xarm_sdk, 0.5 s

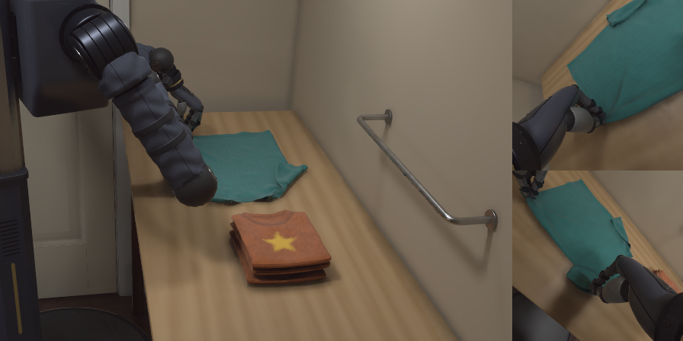R 294 -49 87, -19 3 -98, 97 -13 -19, 0, tips 14 44 124, 22 46 124, 8 54 127, -13 47 122, -28 49 110. L 464 201 35, -14 6 -99, -90 40 15, 0, tips 15 -39 125, 22 -51 126, 5 -50 125, -13 -47 122, -28 -49 109. Camera -372 -1442 864, 49 74 -46, 85 -52 7
right.set_servo_cartesian([294.0, -49.1, 87.4, -168.8, -0.3, 82.3])
right.set_gripper_position(0)
right.move_thumb(13.8, 43.7, 124.0)
right.move_index(21.6, 46.1, 124.2)
right.move_middle(8.2, 53.7, 126.6)
right.move_ring(-12.8, 46.8, 122.0)
right.move_little(-27.7, 48.9, 109.6)
left.set_servo_cartesian([464.0, 201.2, 34.9, 171.1, -0.1, -113.7])
left.set_gripper_position(0)
left.move_thumb(14.9, -39.1, 125.5)
left.move_index(22.0, -50.7, 125.8)
left.move_middle(4.6, -49.6, 125.2)
left.move_ring(-12.7, -46.9, 122.0)
left.move_little(-27.6, -48.6, 109.0)

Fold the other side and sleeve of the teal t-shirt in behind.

right.set_servo_cartesian([336.4, -63.0, 116.9, -161.2, -0.3, 81.1])
right.move_thumb(21.9, 86.4, 96.1)
right.move_index(17.6, 23.5, 111.7)
right.move_middle(4.8, 38.3, 118.2)
right.move_little(-27.7, 49.8, 109.6)
left.set_servo_cartesian([475.6, 198.2, 43.1, 164.9, 0.0, -113.7])
left.move_thumb(22.2, -87.1, 95.8)
left.move_index(17.6, -23.5, 111.7)
left.move_middle(5.0, -36.9, 118.4)
left.move_ring(-12.7, -46.8, 122.0)
left.move_little(-27.5, -48.6, 109.0)
